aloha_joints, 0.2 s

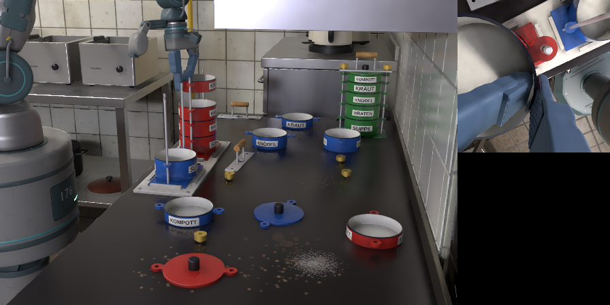R joints -37 14 115 -9 50 -91, 413 251 210, 8 -8 -99, -73 -68 0, 4. Torso joints 19. Base. Camera 736 -1196 505, -12 94 -32, 99 13 0
[-0.643, 0.245, 2.011, -0.149, 0.877, -1.580, 0.04, 0.019, 0.000, 0.000, 0.000]

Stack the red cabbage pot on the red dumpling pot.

[-0.644, 0.282, 2.039, -0.157, 0.810, -1.564, 0.00, 0.019, 0.000, 0.000, 0.000]
